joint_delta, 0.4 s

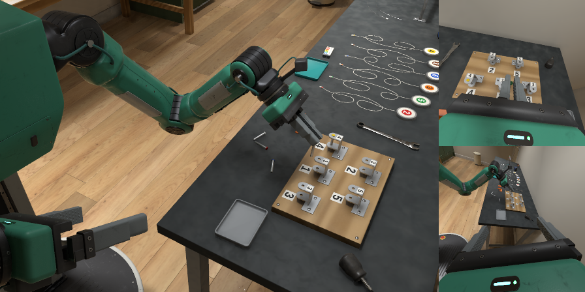R joints 58 26 -25 113 95 -82 137, 533 -45 342, 7 90 -43, 90 13 42, 110. L joints 9 36 20 125 -146 86 11, 562 483 138, 79 9 -61, 11 -99 0, 8. Torso joints 575. Camera 834 -210 732, -46 60 -65, 79 61 0

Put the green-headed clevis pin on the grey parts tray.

L513489437594527588527501
